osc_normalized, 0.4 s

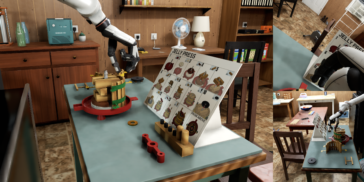R 625 -59 197, 1 -1 -100, 99 -15 1, 20, tips 22 46 176, 33 88 178, 9 87 178, -14 57 94, -30 55 84. Base. Camera 225 -959 414, 44 84 -31, 89 -46 0

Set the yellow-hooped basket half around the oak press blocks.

[0.027, 0.208, 0.025, 0.009, 0.002, -0.414, 0.65, 0.000, 0.000, 0.000, 0.000, 0.000, 0.000, 0.000, 0.000, 0.000, 0.000, 0.000, 0.000, 0.000, 0.000, 0.000, 0.000, 0.000, 0.000]
